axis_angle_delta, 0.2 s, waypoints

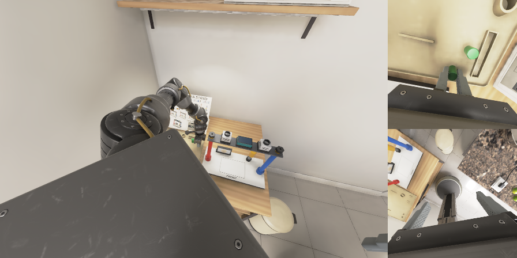R 351 -160 536, 0 0 -100, 0 -100 0, 110. L 420 517 30, 0 0 -100, 74 67 0, 19. Base. Head 58 49. Camera 92 66 834, 35 56 -75, 85 -53 0

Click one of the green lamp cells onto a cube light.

right position: 0.0 0.0 0.0
left position: 0.0 0.0 0.8; rotation: 0.55 -0.82 0.17 0.1; gripper: 0.0
base: 0.0 0.0 0.0
head: -0.1 0.0
